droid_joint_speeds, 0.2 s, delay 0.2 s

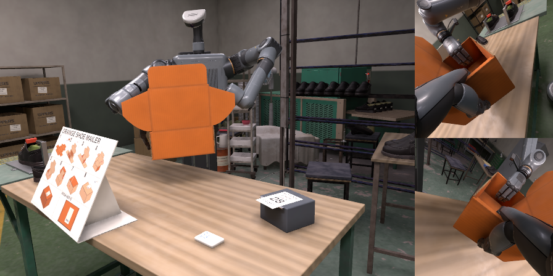R joints 21 54 -12 97 93 -89 -66, 522 -298 932, 0 1 -100, 1 100 1, 4, tips 17 37 123, 24 57 124, 6 58 124, -14 58 121. L joints 100 38 -123 85 -11 30 95, 526 -52 939, 0 1 -100, 4 100 1, 4, tips 17 -37 123, 24 -57 124, 6 -58 124, -14 -57 120. Torso joints 696. Base. Camera 1875 -311 1239, -96 18 -21, 19 98 -4

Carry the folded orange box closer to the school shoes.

[-0.02, 0.00, 0.01, 0.03, 0.00, 0.01, 0.01, 1.00, 0.000, 0.000, 0.000, 0.000, 0.000, 0.000, 0.000, 0.000, 0.000, 0.000, 0.000, 0.000, 0.02, 0.02, -0.01, 0.04, -0.01, -0.02, 0.01, 1.00, 0.000, 0.000, 0.000, 0.000, 0.000, 0.000, 0.000, 0.000, 0.000, 0.000, 0.000, 0.000, 0.000, -0.002, 0.000, 0.00]
